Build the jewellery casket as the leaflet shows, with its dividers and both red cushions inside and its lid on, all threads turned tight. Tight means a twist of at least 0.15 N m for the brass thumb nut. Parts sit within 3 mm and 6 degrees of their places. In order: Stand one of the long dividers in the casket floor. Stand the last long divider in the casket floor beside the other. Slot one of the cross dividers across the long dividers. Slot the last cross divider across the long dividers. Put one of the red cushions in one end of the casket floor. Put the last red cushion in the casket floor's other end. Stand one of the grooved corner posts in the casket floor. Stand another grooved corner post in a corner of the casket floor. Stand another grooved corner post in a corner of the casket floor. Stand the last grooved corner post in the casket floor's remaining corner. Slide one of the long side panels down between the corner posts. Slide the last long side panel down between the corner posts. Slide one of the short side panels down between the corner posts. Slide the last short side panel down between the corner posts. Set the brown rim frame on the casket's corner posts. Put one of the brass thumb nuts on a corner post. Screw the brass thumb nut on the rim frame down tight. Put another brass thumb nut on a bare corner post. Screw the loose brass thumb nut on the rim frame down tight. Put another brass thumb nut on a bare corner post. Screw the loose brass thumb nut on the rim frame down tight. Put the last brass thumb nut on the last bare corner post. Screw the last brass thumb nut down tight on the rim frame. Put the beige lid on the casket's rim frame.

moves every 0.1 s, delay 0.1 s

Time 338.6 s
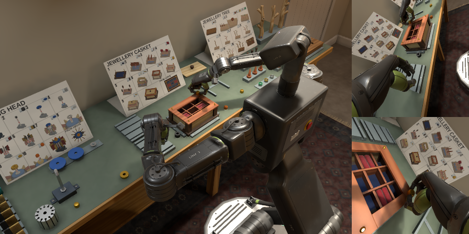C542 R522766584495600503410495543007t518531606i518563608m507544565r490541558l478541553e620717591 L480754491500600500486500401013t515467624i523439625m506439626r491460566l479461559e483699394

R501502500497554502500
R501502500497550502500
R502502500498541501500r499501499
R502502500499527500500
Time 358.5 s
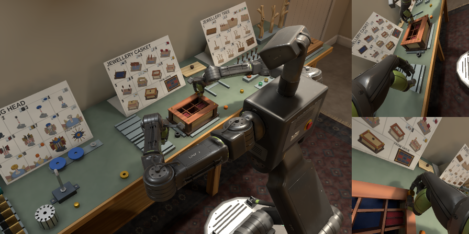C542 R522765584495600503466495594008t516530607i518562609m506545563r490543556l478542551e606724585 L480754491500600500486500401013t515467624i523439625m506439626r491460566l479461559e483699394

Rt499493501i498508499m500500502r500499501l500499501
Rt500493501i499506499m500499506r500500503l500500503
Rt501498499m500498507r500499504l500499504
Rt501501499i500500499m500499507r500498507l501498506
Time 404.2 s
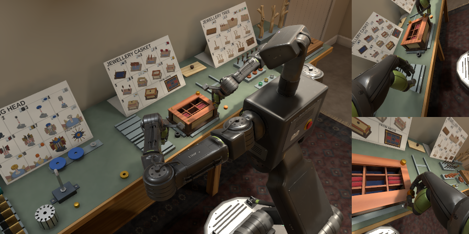C542 R542765562490599498504502600008t517530607i518562608m506545563r490543556l478542551e602707588 L480754491500600500486500401013t515467624i523439625m506439626r491460566l479461559e483699394

R503502498498516499500
hold
hold
R503502499500499499500i502491495e498493500
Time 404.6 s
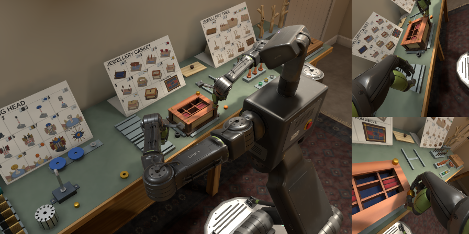C542 R542765562490599498518503598008t518530607i518562608m506545563r490543556l478542551e598704587 L480754491500600500486500401013t515467624i523439625m506439626r491460566l479461559e483699394

R502502499500496499500t500504498i500496498e498488500
R502502499501487499500t500499500i500501500e504483503
R502502499502475500500t499497501i499502500
R502501500504462500500t499495500i500504500e524484509
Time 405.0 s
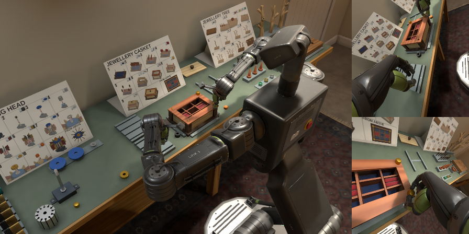C542 R542766561491600498490501600011t518528607i518564608m506545563r490543556l478542551e600699588 L480754491500600500486500401013t515467624i523439625m506439626r491460566l479461559e483698394

R501500500505452501500
R501500500505447501500t500499500
R501500500505446501500t500501500m500499505r500498503l501498502
R501500501505447502500m500498507r500499503l500499503e552487505
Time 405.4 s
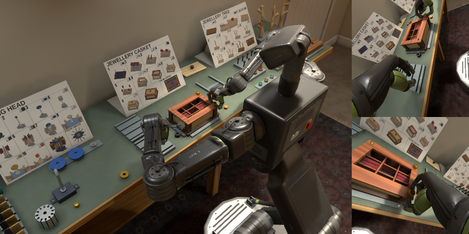C542 R542766561492600498430496571014t517526607i518566608m506544564r490543557l478541551e618694593 L480754491500600500486500401013t515467624i523439625m506439626r491460566l479461559e483699394

R501500500505447502500t500501499m500498508r500498506l501498506
R501500500505447502500m500500506r500499504l500499505e531474498
R501499500504450502500m500501504l500499502
R500499501503466502500r500500502l500500502
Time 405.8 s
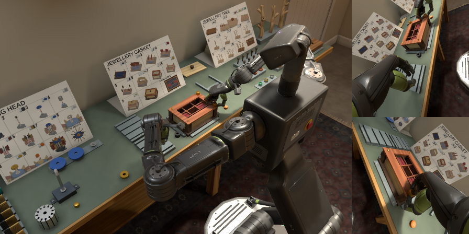C542 R543766560492600498400492501013t517527606i518566608m506543573r490541562l478539557e630684592 L480754491500600500486500401013t515467624i523439625m506439626r491460566l479461559e483699394

R499499501501483502500r500500502
R500500500501491500500m500500501
R501500501501492500500r500500502l500500501
R501501500501492500500l500500501
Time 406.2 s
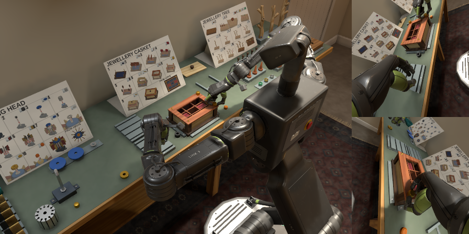C542 R542766561491600498402491480013t517527606i518567608m506544574r490541564l478539559e627676591 L480754491500600500486500401013t515467624i523439625m506439626r491460566l479461559e483699394

R501501500500493500500e492486496
R501501500500493500500r500499501
R502501500501493500500e491487495
R501501500501493501500e494491496
